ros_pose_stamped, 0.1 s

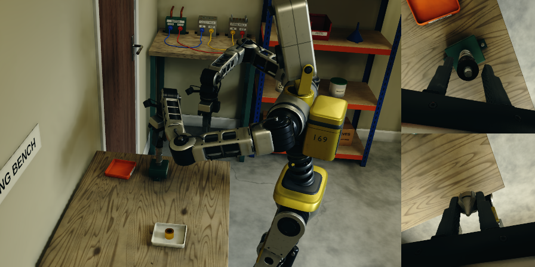R 374 -29 1055, 0 0 -100, 8 -100 0, 25. L 531 68 1003, 21 -8 -97, -35 -94 0, 44. Base. Camera -158 1490 1927, 30 -82 -49, -93 -37 6
right_pose: {position: {x: 0.3742, y: -0.0290, z: 1.0548}, orientation: {x: 0.999, y: 0.040, z: -0.001, w: 0.000}}
right_gripper: {position: 0.0247}
left_pose: {position: {x: 0.5305, y: 0.0682, z: 1.0030}, orientation: {x: 0.977, y: -0.178, z: 0.112, w: 0.021}}
left_gripper: {position: 0.0440}
base: {forward: 0.0000, left: 0.0000, turn_left: 0.000}

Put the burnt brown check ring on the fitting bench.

right_pose: {position: {x: 0.3741, y: -0.0290, z: 1.0551}, orientation: {x: 0.999, y: 0.040, z: -0.001, w: 0.000}}
right_gripper: {position: 0.0000}
left_pose: {position: {x: 0.5303, y: 0.0684, z: 1.0033}, orientation: {x: 0.977, y: -0.177, z: 0.112, w: 0.022}}
left_gripper: {position: 0.0040}
